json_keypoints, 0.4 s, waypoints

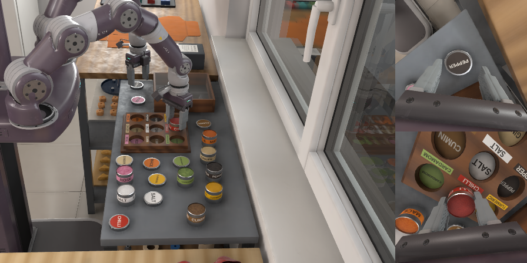R 475 32 48, -1 0 -100, -71 71 1, 48. L 338 381 35, 0 0 -100, 70 71 0, 70. Base. Camera 376 -1296 893, 11 83 -55, 99 -9 6
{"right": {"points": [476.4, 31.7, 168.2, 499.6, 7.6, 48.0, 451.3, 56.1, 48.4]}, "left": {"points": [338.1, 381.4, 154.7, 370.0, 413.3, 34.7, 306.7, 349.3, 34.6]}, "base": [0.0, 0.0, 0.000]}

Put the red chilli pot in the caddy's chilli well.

{"right": {"points": [476.0, 31.6, 166.3, 506.4, 0.4, 46.0, 444.0, 63.1, 46.5]}, "left": {"points": [338.1, 381.2, 154.6, 370.0, 413.2, 34.7, 306.7, 349.3, 34.6]}, "base": [0.1, 0.0, 0.000]}
